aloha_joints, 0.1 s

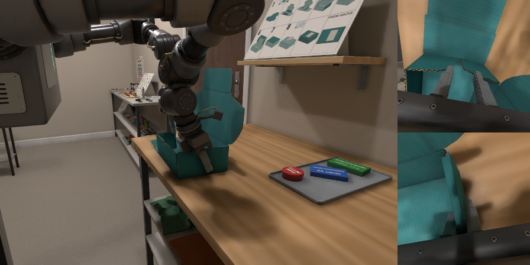R joints 99 13 -123 118 -64 -28 15, 495 -135 25, 39 -2 -92, -4 -100 0, 10. L joints 103 13 -112 107 -68 -1 92, 501 95 83, 14 -1 -99, 99 -2 14, 36. Torso joints 689. Base. Camera 201 -706 297, 41 87 -26, 91 -43 0
[1.795, 0.220, -1.954, 1.868, -1.192, -0.019, 1.605, 0.33, 1.726, 0.225, -2.148, 2.059, -1.119, -0.497, 0.263, 0.09, 0.689, 0.000, 0.000, 0.000]

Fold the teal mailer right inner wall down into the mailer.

[1.774, 0.220, -1.964, 1.854, -1.181, -0.016, 1.589, 0.36, 1.733, 0.213, -2.150, 2.069, -1.133, -0.523, 0.290, 0.32, 0.688, 0.000, 0.000, 0.000]
